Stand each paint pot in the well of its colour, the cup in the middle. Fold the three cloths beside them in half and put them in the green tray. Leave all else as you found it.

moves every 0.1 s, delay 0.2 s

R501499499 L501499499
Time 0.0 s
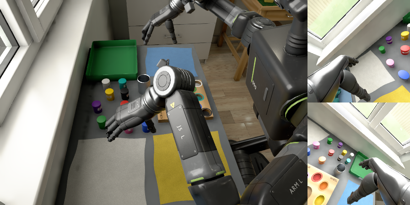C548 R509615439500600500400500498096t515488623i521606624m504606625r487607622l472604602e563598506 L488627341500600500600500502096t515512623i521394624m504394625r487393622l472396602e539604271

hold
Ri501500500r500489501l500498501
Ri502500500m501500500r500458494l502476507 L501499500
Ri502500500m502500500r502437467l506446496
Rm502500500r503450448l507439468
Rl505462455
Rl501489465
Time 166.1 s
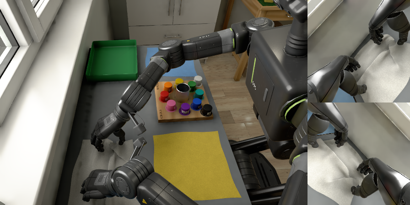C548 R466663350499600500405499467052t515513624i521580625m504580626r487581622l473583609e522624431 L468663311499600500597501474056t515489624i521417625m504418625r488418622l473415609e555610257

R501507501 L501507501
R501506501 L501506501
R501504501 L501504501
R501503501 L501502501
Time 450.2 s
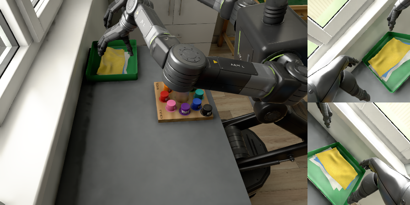C548 R464628497499600500405499470096t515488623i521605624m504606626r488607622l473601604e553599543 L468625432499600500599501485096t515512623i521395624m504394626r487393621l472397603e524585353

R532489496500505499500 L518494454500497500500e512499459
R533491495500504500500 L518495453500497500500e515500458
R532493495500504500500 L518495453500498499500e517500460
R531493495500504499500 L518494453500498499500
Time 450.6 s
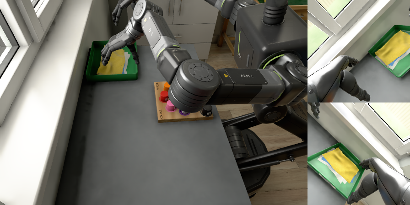C548 R474623496500600500403500476096t515488623i521605624m504606626r488607622l473601604e559598547 L474623416499600500599501489096t515512623i521395624m504394626r487393621l473398604e527584339

R530494495500504499500 L518495453499497499500
R529493495500504500500 L517495454499497500500
R527494495500504500500 L517496456500497500500
R525494496500504499500 L516495457500497499500
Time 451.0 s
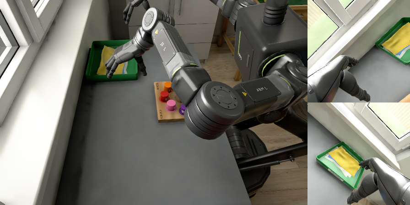C548 R489620494499600500402499482096t515488623i521605624m504606626r488607622l473601604e567598551 L482621394500600500600500493096t515512623i521395624m504394626r487393621l473398604e538585318

R523495496500503499500 L516495459500498499500e527501471
R520495497500502500500e509496503 L515496462500498500500
R518496497500502500500 L514496464500498500500
R514495498500502500500 L513495467500498500500
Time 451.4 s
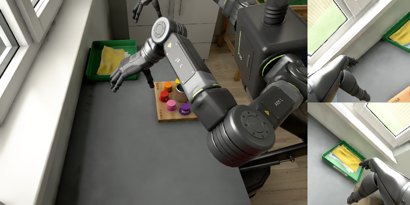C548 R499619493499600500401499488096t515488623i521605624m504606626r488607622l473601604e572598553 L488619377500600500600500497096t515512623i521395624m504394626r487393621l473398603e550587304

R509498498 L511497470500498499500
L510497472500498499500
L509497476
L508497480499499500500
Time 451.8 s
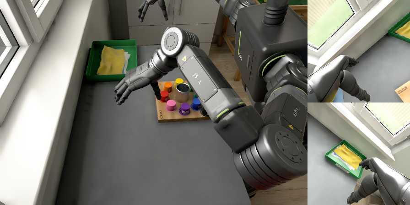C548 R503618492499600500401499490096t515488623i521605624m504606626r488607622l473601604e573597553 L493618365500600500600500500096t515512623i521395624m504394626r487393621l472398603e557589298

L506498488499499500500
hold
hold
hold
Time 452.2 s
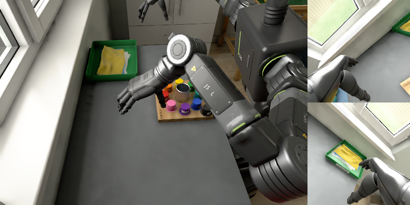C548 R503618492499600500401499490096t515488623i521605624m504606626r488607622l473601604e573597553 L496617357500600500600500501096t515512623i521395624m504394626r487393621l472398603e564590294

hold
hold
R501499501 L500500501
hold
hold
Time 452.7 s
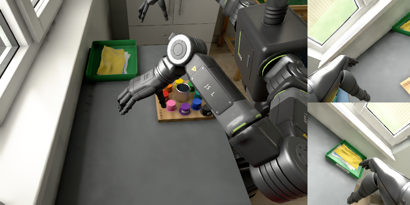C548 R503618492499600500401499489096t515488623i521605624m504606626r488607622l473601604e574597553 L496618357500600500600500501096t515512623i521395624m504394626r487393621l472397603e563590294

hold
hold
hold
hold
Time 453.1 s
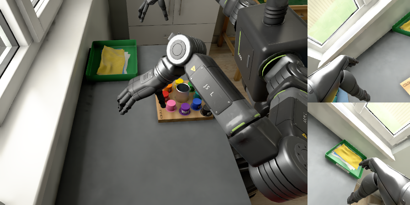C548 R503618492500600500401499490096t515488623i521605624m504606626r488607622l473601604e574597554 L495618357500600500600500501096t515512623i521395624m504394626r487393621l472397603e563590294

hold
hold
hold
hold
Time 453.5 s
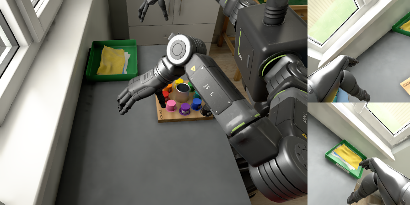C548 R503618492500600500401499490096t515488623i521605624m504606626r488607622l473601604e574597554 L495618357500600500600500501096t515512623i521395624m504394626r487393621l472397603e563590294

hold
hold
hold
hold
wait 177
done
